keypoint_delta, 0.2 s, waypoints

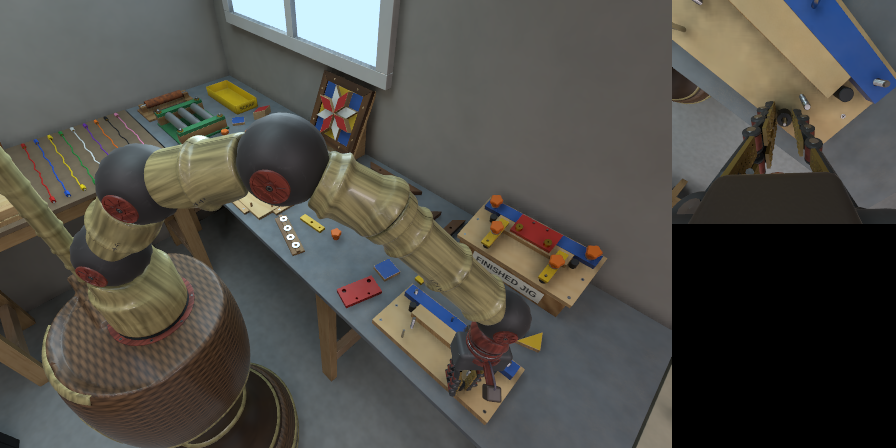R 259 780 291, 0 100 0, 100 0 -4, 22. Base. Camera 820, -1 71 70, 100 1 0

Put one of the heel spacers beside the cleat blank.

R500499500495500500504500501 B500501500
